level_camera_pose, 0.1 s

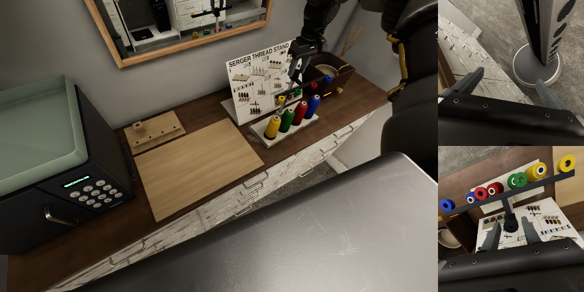R 303 444 635, 0 100 0, -91 0 -41, 44. L -214 711 -77, 65 75 17, -39 51 -77, 110. Base. Head -22 57. Camera 1621, 0 84 54, 100 0 0
R576611409500600500409500459044 L446678231565575517461551423110 B500500500 E500500

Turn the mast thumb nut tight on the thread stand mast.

R576611409500600500438500421044 E501500
